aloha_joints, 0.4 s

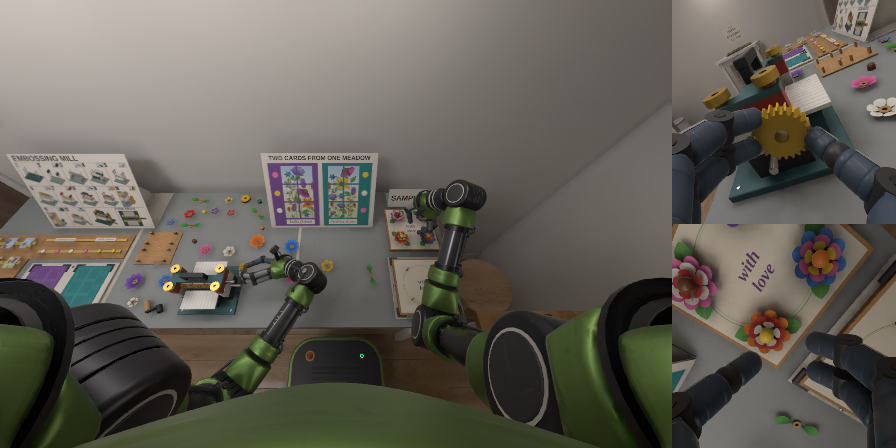R joints 16 10 115 33 -98 137, 525 -284 132, 0 0 -100, -76 -65 0, 31, tips 0 -25 145, 12 24 147, -12 23 146. L joints -32 -15 108 -66 -89 156, 371 293 100, -6 99 -10, 87 0 -50, 29, tips 0 23 145, 12 -23 146, -12 -23 146. Torso joints 609. Base. Head 0 57. Camera 102 0 801, 54 0 -84, 0 -100 0
[-0.553, -0.260, 1.884, -1.158, -1.553, 2.726, 0.23, 0.000, 0.023, 0.145, 0.012, -0.023, 0.146, -0.012, -0.023, 0.146, 0.272, 0.177, 2.013, 0.567, -1.719, 2.390, 0.25, 0.000, -0.025, 0.145, 0.012, 0.024, 0.147, -0.012, 0.023, 0.146, 0.609, 0.000, 0.000, 0.000, 0.000, 1.000]

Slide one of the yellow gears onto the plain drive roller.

[-0.608, -0.321, 1.777, -1.160, -1.544, 2.904, 0.11, 0.000, 0.008, 0.140, 0.012, -0.010, 0.141, -0.012, -0.009, 0.142, 0.271, 0.178, 2.011, 0.567, -1.718, 2.389, 0.25, 0.000, -0.025, 0.145, 0.012, 0.024, 0.146, -0.012, 0.024, 0.146, 0.609, 0.000, 0.000, 0.000, 0.000, 1.000]
